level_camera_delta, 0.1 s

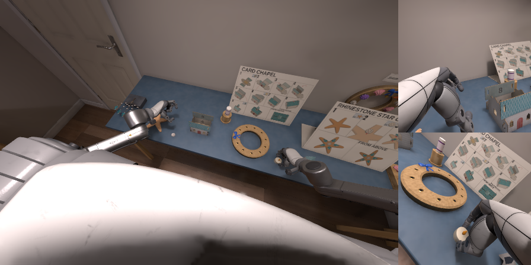R 457 744 231, -1 100 3, 5 -3 100, 18, tips 14 25 134, 17 70 135, 7 47 75, -11 44 66. L -141 629 475, 59 79 14, -25 35 -90, 34, tips 14 -16 125, 16 -85 126, 6 -47 80, -11 -43 71. Base. Head 18 61. Camera 764, 0 88 48, 100 0 0

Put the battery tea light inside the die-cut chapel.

R500500500500500500485t500511498i501489497m500500497r500500497 L500500500500500500501t500500500m500500500r500500500 B500500500 E499500
